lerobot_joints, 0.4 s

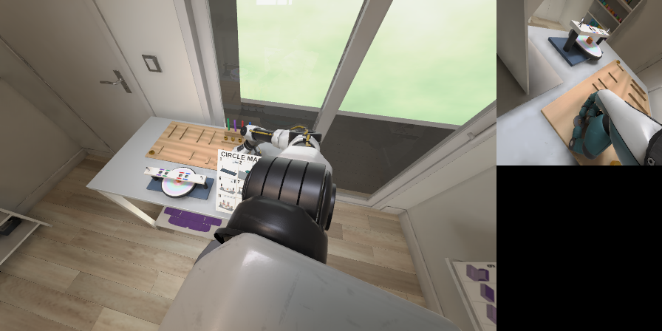R joints -13 59 65 106 -49 -76, 285 -572 803, 0 1 -100, 86 50 0, 11, tips 17 27 106, 18 64 107, 6 43 73, -10 40 66, -21 40 59. Torso joints 455. Base. Head -67 53. Camera 18 -74 1549, 23 -55 -80, -92 -39 0
{"j1.pos": -13.1, "j2.pos": 59.0, "j3.pos": 65.1, "j4.pos": 106.5, "j5.pos": -49.1, "j6.pos": -75.9, "grip.pos": 12, "thumb_x.pos": 17.2, "thumb_y.pos": 27.2, "thumb_z.pos": 105.8, "index_x.pos": 17.7, "index_y.pos": 63.8, "index_z.pos": 107.0, "middle_x.pos": 6.0, "middle_y.pos": 43.5, "middle_z.pos": 73.4, "ring_x.pos": -10.0, "ring_y.pos": 39.8, "ring_z.pos": 65.6, "little_x.pos": -21.2, "little_y.pos": 39.5, "little_z.pos": 58.7, "t1.pos": 454.8, "forward.pos": 0.0, "left.pos": 0.0, "turn_left.pos": 0.0, "pan.pos": -67.0, "tilt.pos": 53.1}

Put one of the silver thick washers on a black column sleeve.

{"j1.pos": -13.0, "j2.pos": 58.8, "j3.pos": 65.0, "j4.pos": 106.3, "j5.pos": -49.0, "j6.pos": -76.0, "grip.pos": 0, "thumb_x.pos": 17.2, "thumb_y.pos": 30.2, "thumb_z.pos": 104.8, "index_x.pos": 18.7, "index_y.pos": 59.0, "index_z.pos": 106.0, "middle_x.pos": 6.1, "middle_y.pos": 43.5, "middle_z.pos": 69.1, "ring_x.pos": -10.0, "ring_y.pos": 39.8, "ring_z.pos": 61.0, "little_x.pos": -20.4, "little_y.pos": 40.6, "little_z.pos": 54.9, "t1.pos": 454.8, "forward.pos": 0.0, "left.pos": -0.2, "turn_left.pos": 0.0, "pan.pos": -67.0, "tilt.pos": 53.0}
